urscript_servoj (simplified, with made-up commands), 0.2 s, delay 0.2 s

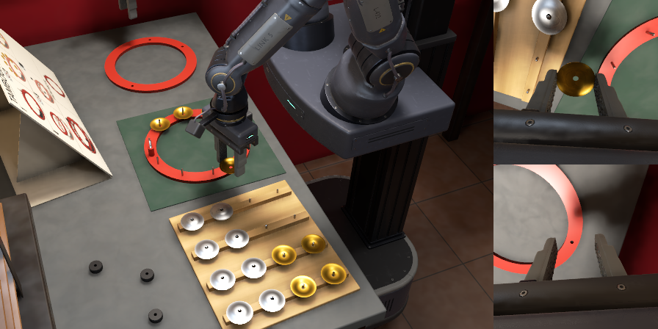R joints 20 27 -7 99 -21 47 -24, 430 -402 911, 0 0 -100, 21 -98 0, 44. L joints -2 28 1 122 -37 37 54, 375 198 887, 0 1 -100, 34 -94 -1, 43. Torso joints 528. Camera 681 1041 1766, -27 -66 -70, -93 37 0
right: servoj([0.3411, 0.4645, -0.1152, 1.7299, -0.3640, 0.8248, -0.4233])
right: rq_move(152)
left: servoj([-0.0308, 0.4900, 0.0199, 2.1287, -0.6383, 0.6456, 0.9394])
left: rq_move(154)
set_torso([0.528])

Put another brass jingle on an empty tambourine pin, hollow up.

right: servoj([0.3419, 0.4642, -0.1149, 1.7303, -0.3632, 0.8250, -0.4243])
left: servoj([-0.2322, 0.6942, 0.0232, 1.8784, -0.5450, 0.7342, 1.2211])
left: rq_move(164)
